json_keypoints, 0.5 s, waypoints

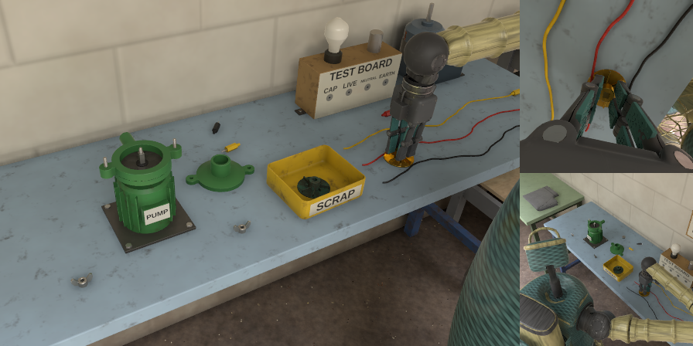R 471 -295 812, 1 0 -100, -94 33 -1, 20. Camera 108 717 1519, 47 -63 -62, -78 -63 5
{"arm": {"points": [470.4, -294.8, 931.6, 490.4, -301.3, 811.7, 452.3, -287.9, 811.5]}}

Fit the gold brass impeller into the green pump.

{"arm": {"points": [473.3, -289.7, 951.2, 488.7, -294.7, 831.3, 460.1, -284.7, 831.1]}}
